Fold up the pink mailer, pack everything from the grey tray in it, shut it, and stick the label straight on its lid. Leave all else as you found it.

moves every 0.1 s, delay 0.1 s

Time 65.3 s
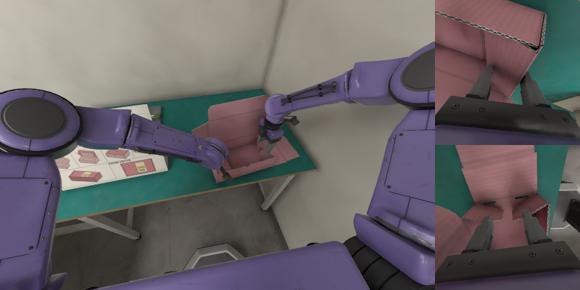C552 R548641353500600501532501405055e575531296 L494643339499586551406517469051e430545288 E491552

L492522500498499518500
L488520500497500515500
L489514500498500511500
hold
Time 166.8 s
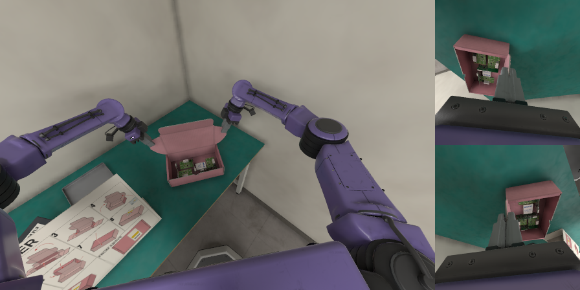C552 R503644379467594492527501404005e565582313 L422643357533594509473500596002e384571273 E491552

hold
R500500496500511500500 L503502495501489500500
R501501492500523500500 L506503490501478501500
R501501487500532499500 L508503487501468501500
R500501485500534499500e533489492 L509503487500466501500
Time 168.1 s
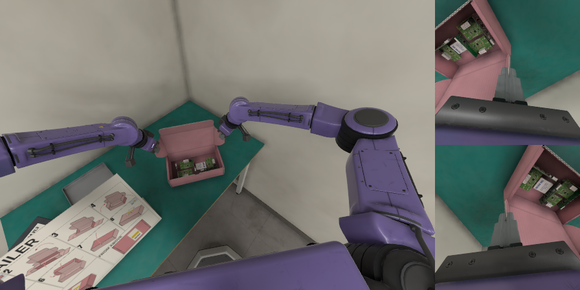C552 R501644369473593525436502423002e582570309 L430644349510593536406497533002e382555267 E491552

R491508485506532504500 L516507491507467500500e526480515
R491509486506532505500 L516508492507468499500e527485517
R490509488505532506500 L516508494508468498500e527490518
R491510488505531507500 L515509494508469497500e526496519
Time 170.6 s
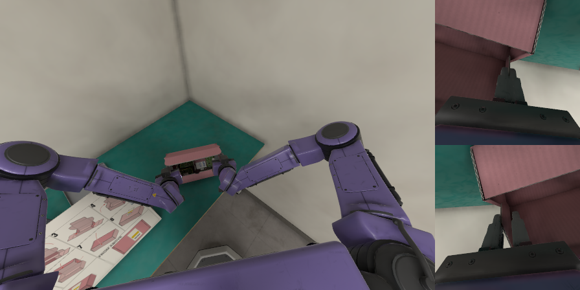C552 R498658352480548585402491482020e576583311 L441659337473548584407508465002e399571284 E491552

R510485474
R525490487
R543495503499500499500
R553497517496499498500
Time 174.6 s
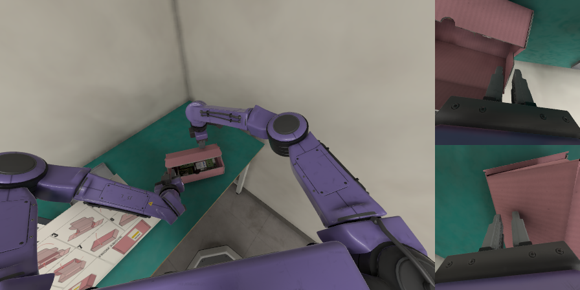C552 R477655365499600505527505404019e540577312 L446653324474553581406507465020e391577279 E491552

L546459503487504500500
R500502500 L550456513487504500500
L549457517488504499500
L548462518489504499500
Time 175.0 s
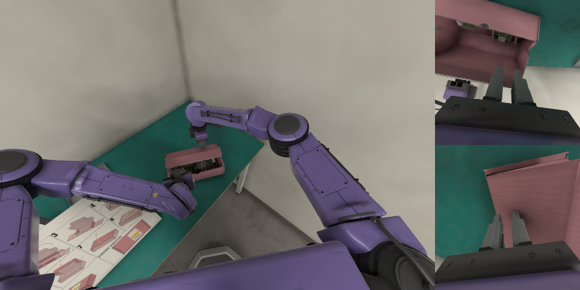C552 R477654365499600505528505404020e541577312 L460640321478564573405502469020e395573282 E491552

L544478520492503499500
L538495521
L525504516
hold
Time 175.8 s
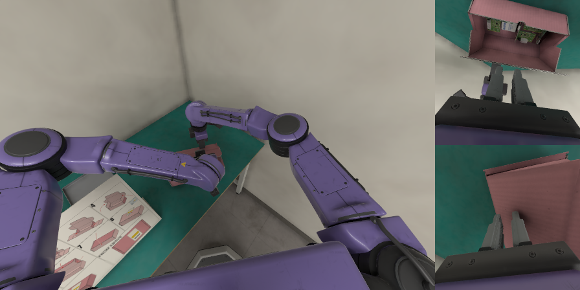C552 R477654365499600505528505404020e541577312 L479631330481572567404500473020e409567289 E491552

L499501501
hold
L499501501
hold
hold
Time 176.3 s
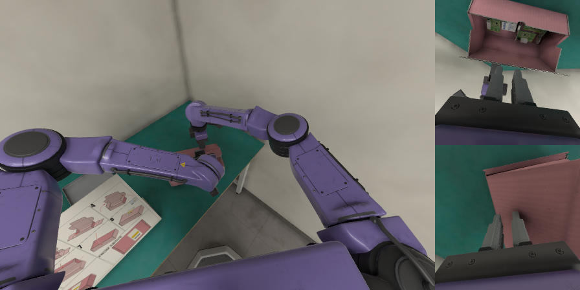C552 R477654365499600505528505404020e541577312 L479632330481572567404500473020e409567289 E491552

R500502499 L501508502500499500480
L502515503500498500500
R500503499 L502522501501498501500
R500503499 L502522498
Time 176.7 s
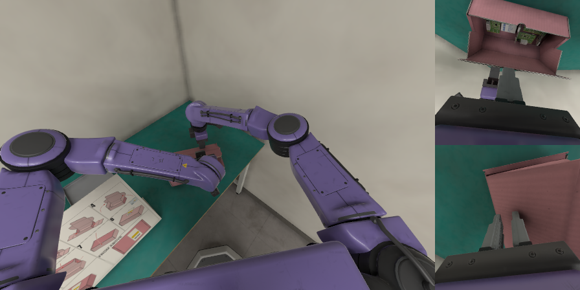C552 R477655365499600505528505404020e541577312 L479635331480572567404500471000e410568289 E491552

R500504498500500500500 L502523496502500501500e506515503
L501524497502500500500e507515503
R500504498 L500525500503500500500e505517503
R500503499499500501500 L499524503503500501500
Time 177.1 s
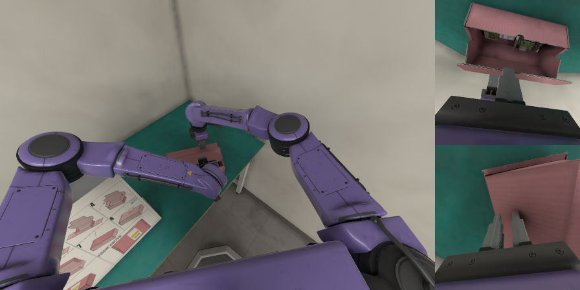C552 R477655365499600506528506404019e541577313 L480642329479570568404500471000e413572291 E491552

R501504498 L498525506503500501500
L498524508503500501500
R501504499 L497524511503500501500
R501504499 L496522513503500501500
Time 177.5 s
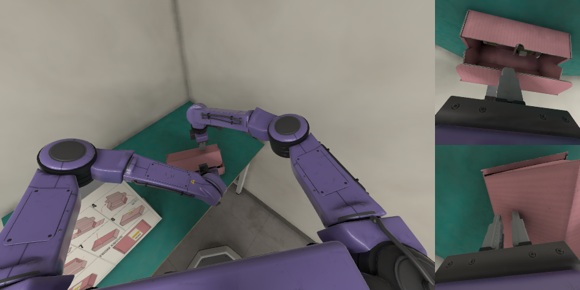C552 R477657365498600505528506404019e541578313 L480651330479568570404500471000e415578292 E491552

R501504498 L495520516503500501500e503514500
R501504498500499500500 L494518518503500501500
R501504498 L493516520504500501500
R501504498 L493514520504500501500
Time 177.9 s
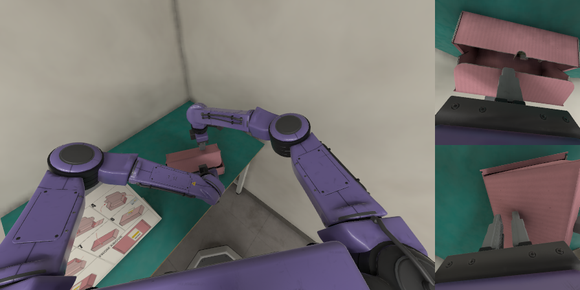C552 R477656364498600506529506404019e542577313 L478657334478566572404500471000e416581292 E491552

L495509516
L496505510502499501500
hold
hold
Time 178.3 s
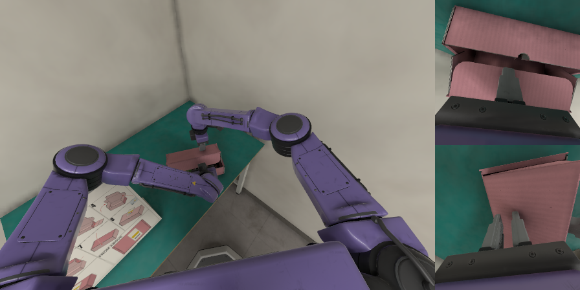C552 R477657364498600506529506405019e543577313 L477660338478563574404500471000e417583292 E491552

hold
R501504499499501500500 L499502502498501499500
R502505498499502500500 L499503502496502499500
R502507497 L499505501494502498500
R502507497 L499505501494501498500
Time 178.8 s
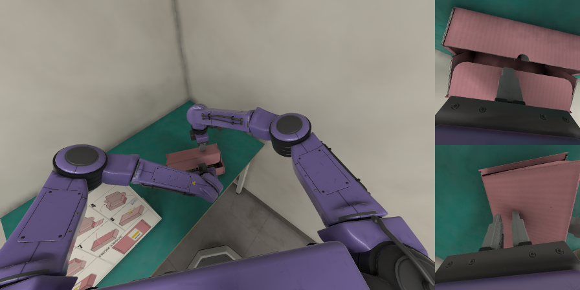C552 R477657364498600505529506404019e542578313 L477661338479565573404500472000e417583292 E491552

R502507497 L499505500494500498500
R502507497 L500505500494500498500
R502508497 L500505500494500499500
R502508497 L500504501494500498500
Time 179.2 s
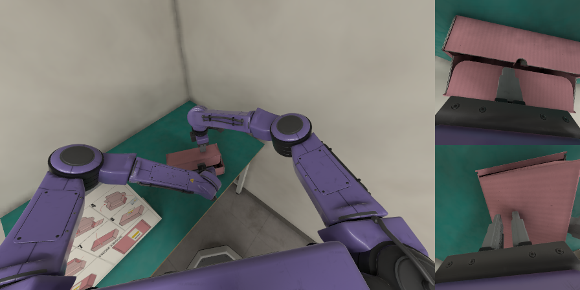C552 R477658363498600505528506404019e543578313 L477663337481570569404500473000e415582291 E491552

R502509497 L499502501496499499500
R502509497
R502510497 L499497501
R501510498 L500494499500500500500
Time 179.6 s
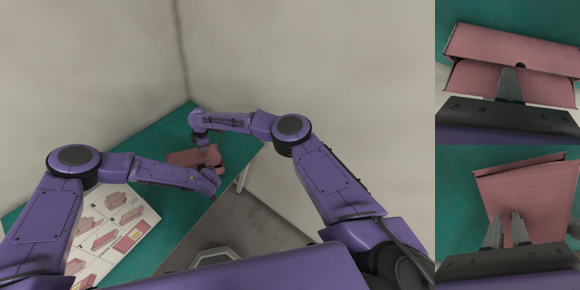C552 R478660362498600505528506404019e543578313 L477664337482574564404500472000e415582291 E491552

R501511498 L501489496e496498499
R501511498 L502485493e495495499
R501512498 L503479489
R501510499 L504477486
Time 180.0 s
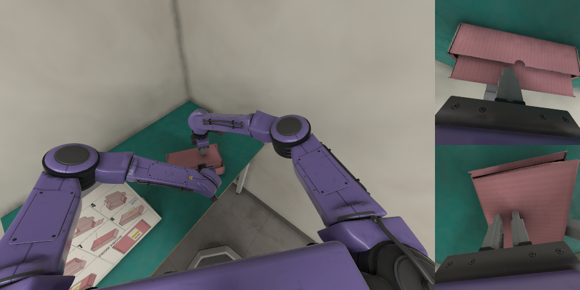C552 R478662362498600505528506404019e543579313 L478661335482575564404500473000e414581291 E491552

R501506499 L504481487
R501503500
L500497497
hold
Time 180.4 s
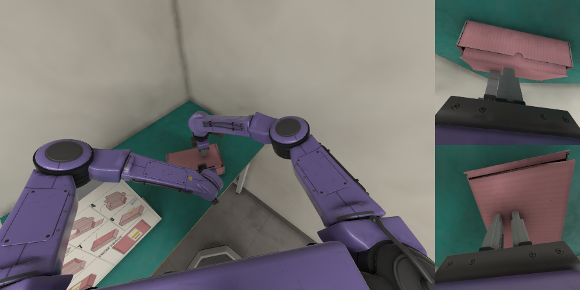C552 R478664361498600505528505404019e543580313 L479655330482574564404500473000e413577291 E491552

hold
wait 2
R501505500
R501507499
R501510499
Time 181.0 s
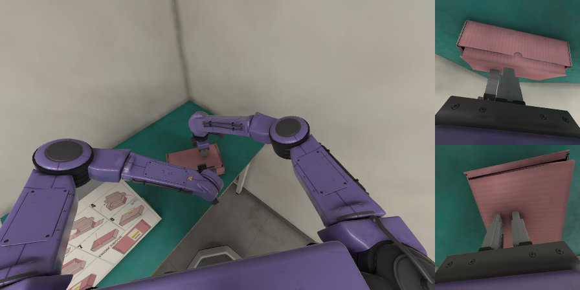C552 R478664361498600505528505404020e543580313 L479654330482574564404500472000e413577291 E491552

R501510499
R501510499
R501509499
hold
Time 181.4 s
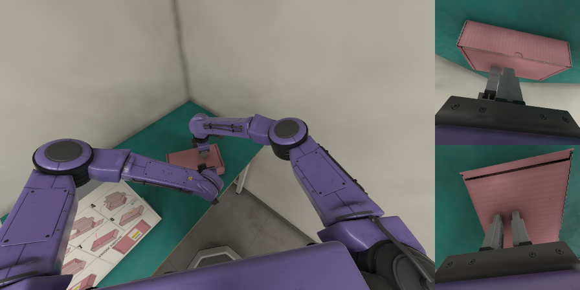C552 R478667360498600505528505404019e543581313 L479654330482574564404500472000e413577291 E491552

hold
hold
R501497500500500500521 L498489500496513504500
R501489500 L496478498492525508500e473480490
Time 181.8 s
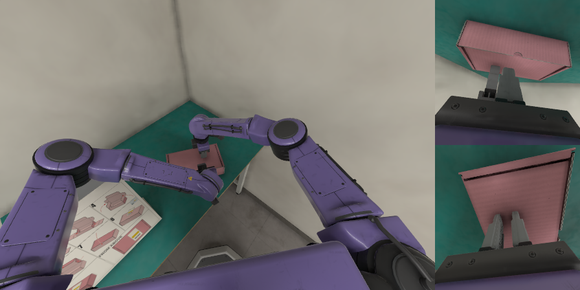C552 R478667360498600505528506404019e543582313 L479654330482574564404500472000e413577291 E491552

R501481500 L493467497489536511500e463472484
R502475501501500500500e510487503 L493465494489538512500e462473481
R506474503503498501500 L492465494489539512500e462475478
R512477505504495503500 L493466495488539512500e468478478
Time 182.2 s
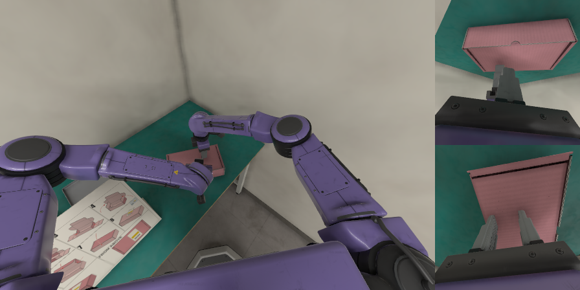C552 R479663360498600505529506404040e544578313 L477646329495580560401489506000e403570286 E491552

R519480510506492505500 L493466497488539513500e470480478
R522483511507491506500 L493466499488539513500e476481480
R525485513509490506500 L493466500488539512500e482485483
R525486512509489506500 L492465502488539512500e488487487
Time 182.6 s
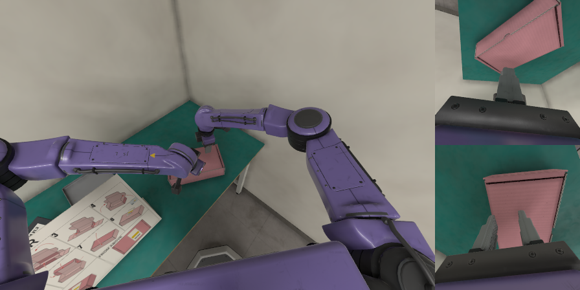C552 R484655363493599511535513407040e554573314 L475634327508587548417479551000e393562279 E491552

R526487513510488506500 L492465504488539512500e494489492
R526487513509488506500 L492465506488539513500e500492498
R526488513510488507500 L492465509488539513500e506493503
R526487513510489507500 L492465511488539513500e513493508
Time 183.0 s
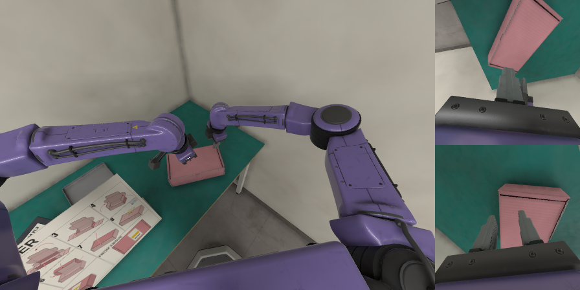C552 R492650367484596521546526415040e568571313 L472622329513594531452479585000e390558276 E491552

R526487513510489507500 L492465513488539512500e518492511
R525487512509489506500 L492465513488539512500e523490513
R518491508506492504500 L491465513488539512500e527489514
R509496504 L491466513489536512500e529487513
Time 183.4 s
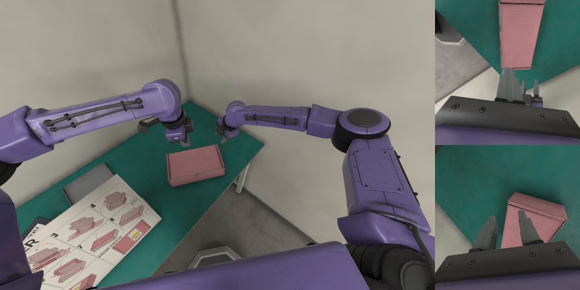C552 R501646371473592529554539426040e581571309 L469610332509599512497488599000e395556278 E491552

L493476510492526509500e522492510
Le513495505
hold
hold
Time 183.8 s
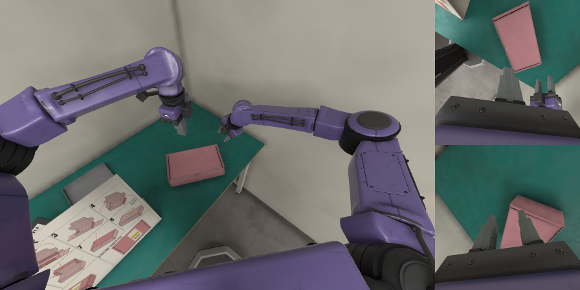C552 R503645372470591530556542429040e584572308 L466601336500600500532500595000e402553282 E491552

hold
hold
hold
hold
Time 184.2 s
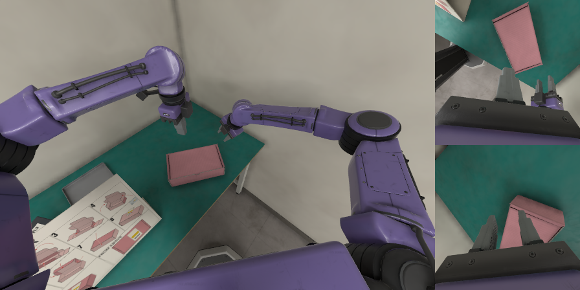C552 R503645372470591530556542429040e584572308 L466601336500600500532500595000e403552282 E491552

R500501500
hold
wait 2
R500501500501499501500
R501504499502497502500e504497498
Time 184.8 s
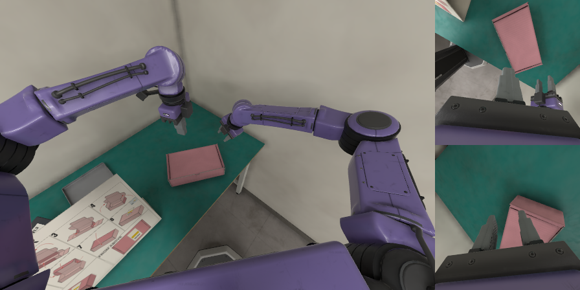C552 R503645372470591530556542429040e584572308 L466601336500600500532500595000e403552282 E491552

R502507497504494503500e508495496
R504510494506492505500e510492495
R506513491508489507500e514493493
R508515487509488509500e517492491
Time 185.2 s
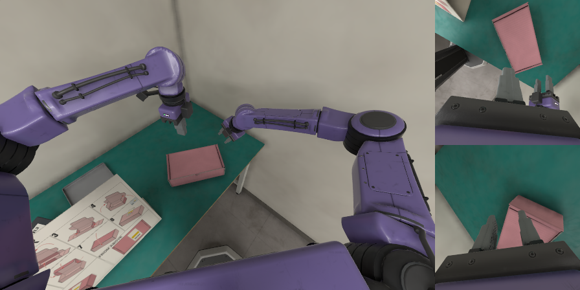C552 R504648371465588532559548435040e586571307 L466601336500600500532500595000e403552282 E491552

R510515483510486510500e521492488
R512515478511486512500e521490487
R513513472512485514500e523491485
R514509468513486516500e524491483
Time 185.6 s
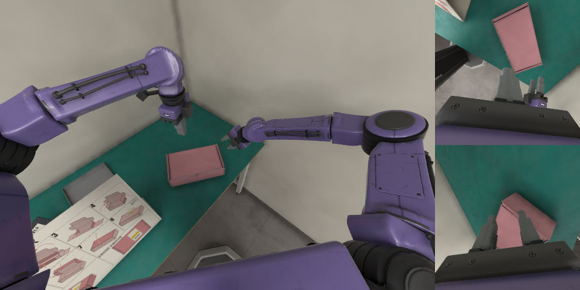C552 R507653366449578536561562451040e592568304 L466601336500600500532500595000e402552282 E491552

R515504464513488518500e524493482
R516499462513491519500e525494480
R515494460512493520500e522495481
R515489461512496520500e521496481
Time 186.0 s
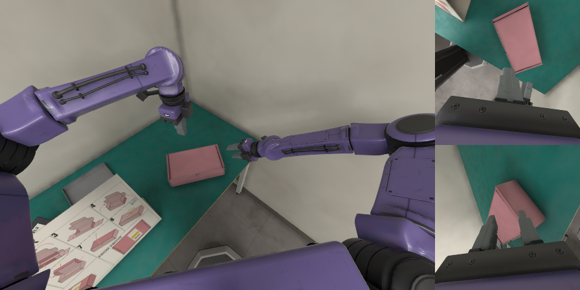C552 R513654354430560538552580470040e601565298 L466601336500600500532500595000e402552282 E491552

R514485464511499519500e517497483
R513483469510501518500e516498484
R512484474509502515500e512499487
R510485479507503513500e510500489
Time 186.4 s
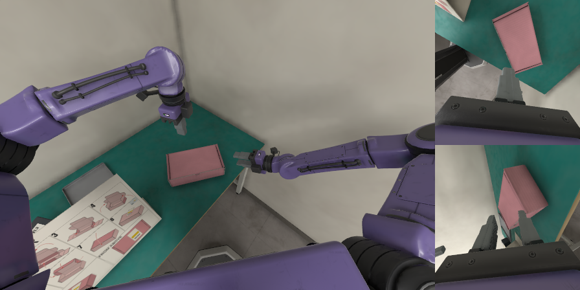C552 R518649342418538543534592482040e608564291 L466601336500600500532500595000e402552282 E491552

R508488485505503510500e507500492
R505492491503502507500e506501494
R502496496e502501498
Re500501500
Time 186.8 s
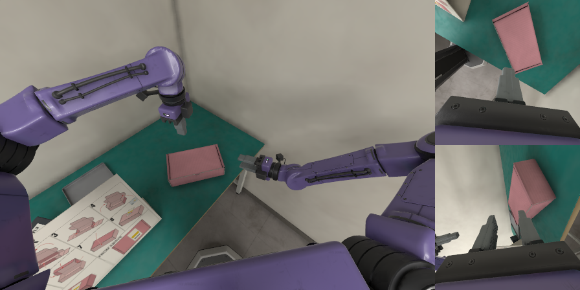C552 R520646337416526548523596487040e611564288 L466601336500600500532500595000e402552282 E491552

hold
hold
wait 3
E505499
E523495
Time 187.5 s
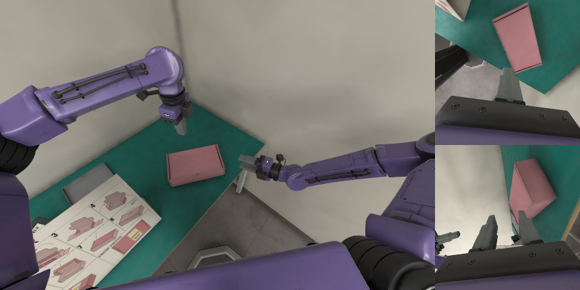C552 R520645337416526548522597487040e611564288 L466601336500600500532500595000e402552282 E491552

E552489
E586482
E618476
E644471
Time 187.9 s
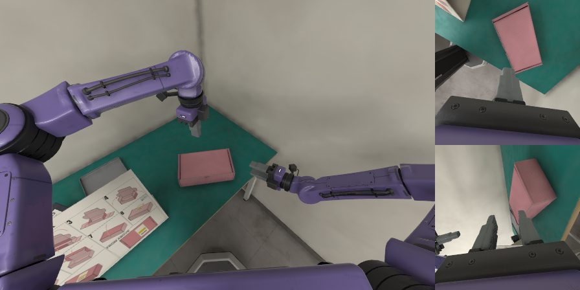C550 R537646331424526560520597484040e619564269 L483602339500600500546500589000e412553295 E500550

E661467
E668465
E664466
E649469
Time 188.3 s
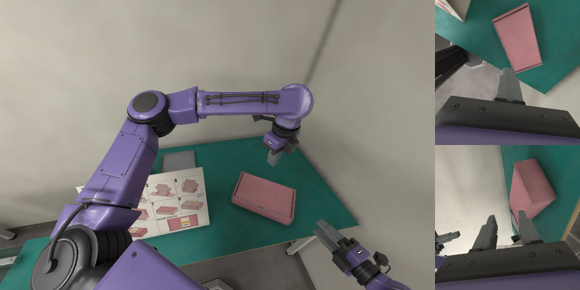C543 R590649288472526592507597475040e622567191 L550605325500600500588500547000e467556330 E534543

E625474
E593481
E557489
hold
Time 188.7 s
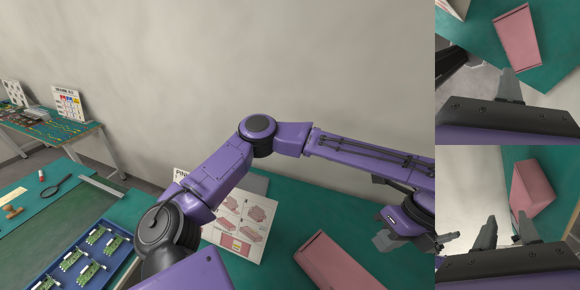C536 R609652229525526593493597475040e585570129 L595608281500600500600500493000e527559329 E566536

hold
hold
hold
hold
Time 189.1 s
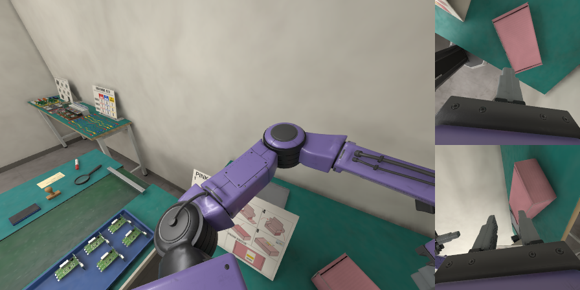C535 R609653217534526590491597476040e575571120 L600608271500600500599500483000e537560325 E572535

hold
E499500
E486503
E461510
E427518
E394527
E365534
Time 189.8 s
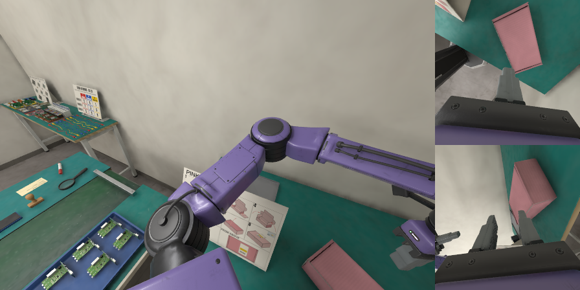C537 R609652230524526594493597475040e586570130 L594608282500600500600500495000e525559329 E565537

E346540
E336542
E338542
E350539
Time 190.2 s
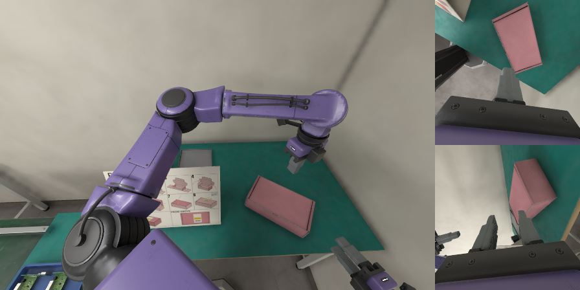C545 R588648291469526592508597475040e623566195 L547604327500600500587500550000e464555329 E533545

E372533
E402525
E439515
hold
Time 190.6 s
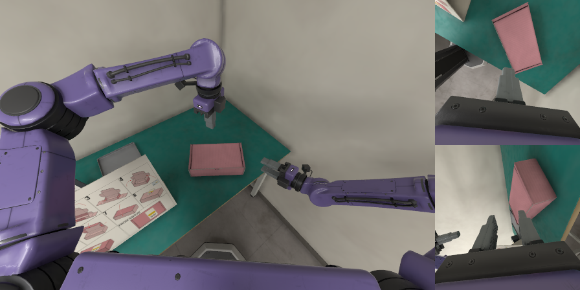C554 R538645331425526561520597484040e619563268 L485600340500600500547500588000e413552297 E500553

hold
hold
hold
hold
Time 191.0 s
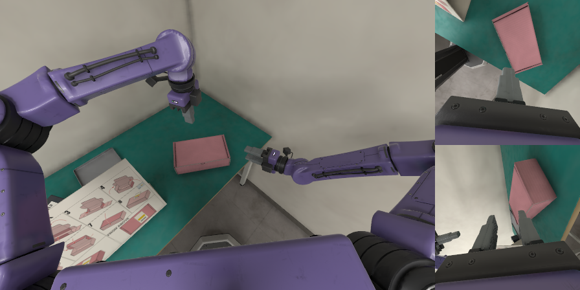C555 R527644336419526552522597486040e614562282 L473600338500600500537500593000e406551288 E494555

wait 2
B501500503
B502500510
B503500519
B504500528
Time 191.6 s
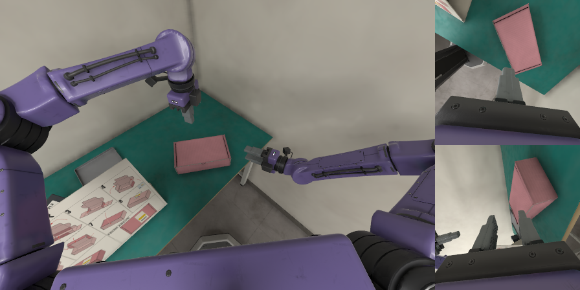C555 R526644336419526552522597486040e614562281 L473600338500600500537500593000e406551289 E494555

R498500500 L498500500 B506500536
B508500545
B509500552
R499500501 B510501559
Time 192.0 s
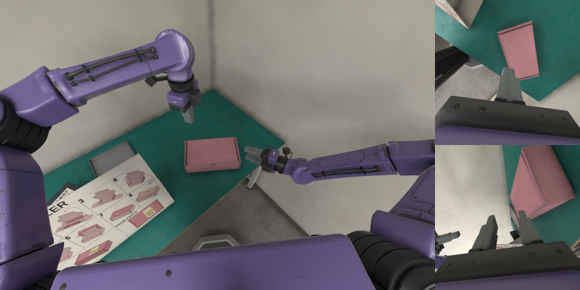C555 R526644336419526552522597486040e615562280 L472600338500600500537500593000e407551289 E494555

L499500500 B511501565
B512501571
B513501575
R499500500 B514501580
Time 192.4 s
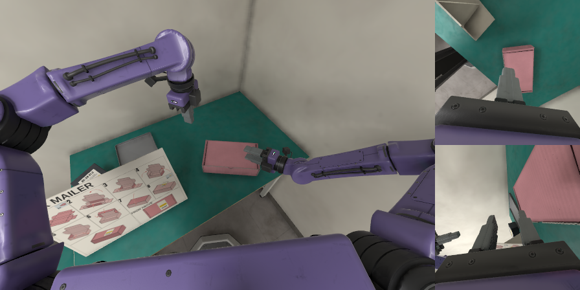C555 R526644336419526552522597486040e616562278 L472600338500600500537500593000e407551289 E494555

L499500500 B514501584
B514501588
L498500499 B515501590
R499499499 B516501592
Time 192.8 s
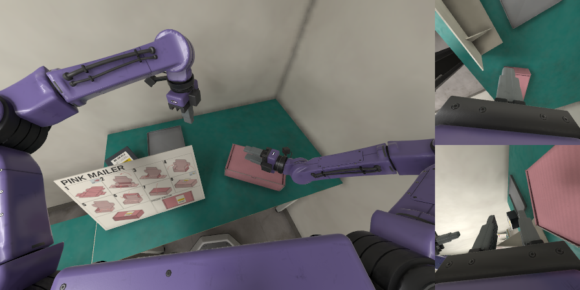C555 R526644336419526552522597486040e614562282 L472600338500600500537500593000e405551287 E494555

B516502592
B516502593
B515502591
B515501589
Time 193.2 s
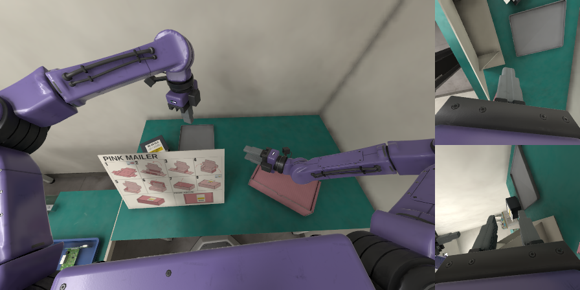C555 R526644336419526552522597486040e616562278 L472600338500600500537500593000e408551289 E494555

B515501586
B514501583
B513501579
B512501574
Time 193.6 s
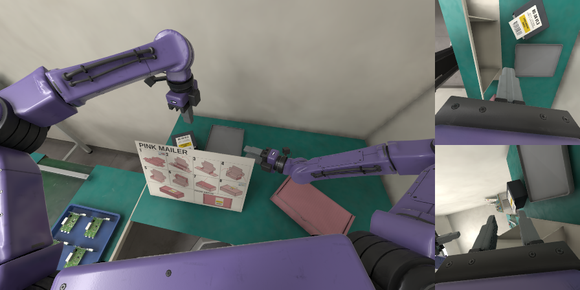C555 R526644336419526552522597486040e616562278 L472600338500600500537500593000e407551289 E494555

L501499499 B512501569
B511501563
B510501555
B508501548
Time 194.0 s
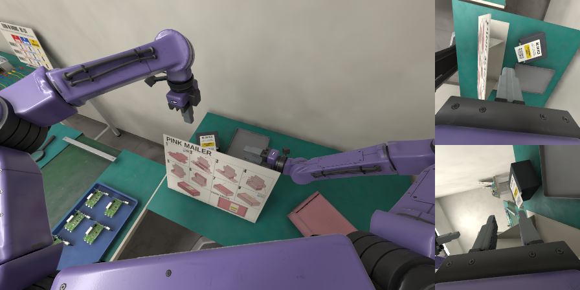C555 R526644336419526552522597486040e615562279 L472600338500600500537500593000e407551289 E494555

R501500499 B507501540
B505501533
R501499499 L501500499 B504501524
B503501516
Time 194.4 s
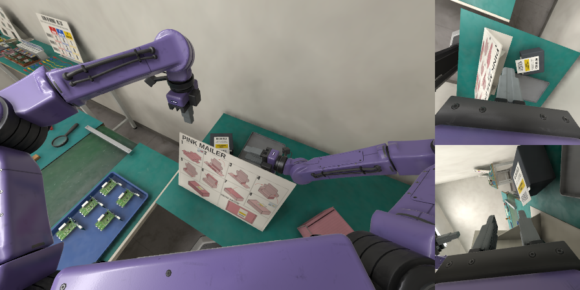C555 R526644336419526552522597486040e615562281 L472600338500600500537500593000e406551288 E494555

R502499499 L502500500
hold
hold
hold
